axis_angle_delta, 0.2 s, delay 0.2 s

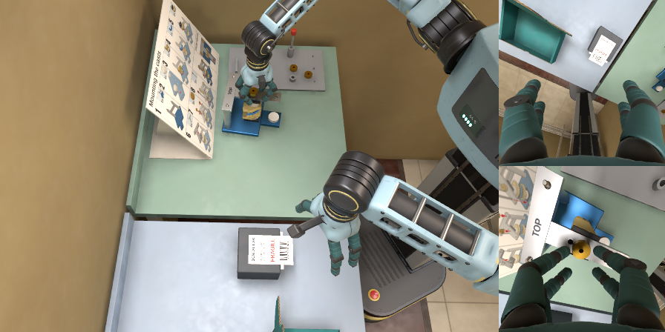R 407 -475 146, 0 0 -100, -99 16 0, 31, tips 19 -24 131, 19 24 131, -19 24 131, -19 -23 131. L 519 32 386, 0 0 -100, 0 -100 0, 112, tips 19 66 131, 19 -66 131, -19 -66 131, -19 66 131. Camera 774 197 1139, -22 -42 -88, -90 43 2

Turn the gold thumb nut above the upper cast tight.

right position: -1.7 -0.6 -0.1; rotation: 0.00 0.00 1.00 57.7; gripper: 3.1; thumb: 0.0 0.0 0.0; index: 0.0 0.0 0.0; middle: 0.0 0.0 0.0; ring: 0.0 0.0 0.0
left position: 0.0 0.0 0.0; rotation: -0.24 -0.28 0.93 0.1
